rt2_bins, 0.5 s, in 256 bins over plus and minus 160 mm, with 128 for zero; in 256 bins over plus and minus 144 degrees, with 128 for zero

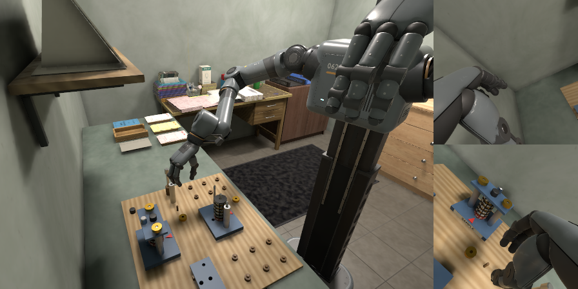R 555 -311 154, 1 2 -100, 100 -5 1, 39, tips 17 19 124, 26 74 124, 6 74 124, -13 41 66. L 579 181 586, 0 0 -100, -100 -1 0, 96, tips 17 13 122, 29 -106 123, 6 -107 125, -18 -107 121. Base. Camera 917 282 674, -57 -66 -48, -76 65 1

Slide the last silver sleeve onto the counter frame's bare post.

0 142 79 106 128 128 128 151 128 128 128 128 128 128 128 128 128 128 128 128 128 128 128 128 128 128 0 128 128 128 128 128 128 128 128 128 128 128 128 128 128 128
